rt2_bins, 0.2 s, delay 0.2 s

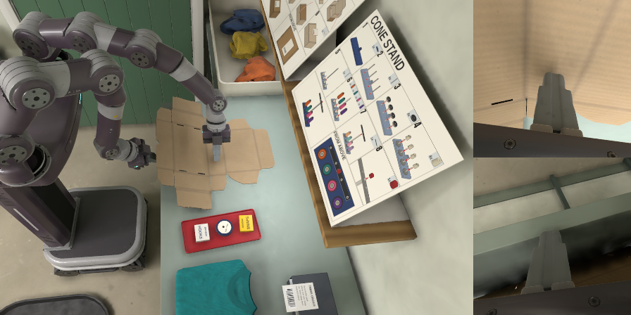R 360 -15 24, 55 28 -79, -17 96 21, 0. L 578 -19 29, 0 -37 -93, 100 2 0, 0. Base. Camera 509 -706 1075, 11 54 -83, 99 -10 7

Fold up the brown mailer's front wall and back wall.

0 127 128 128 128 128 128 255 103 128 129 128 128 128 255 128 128 128
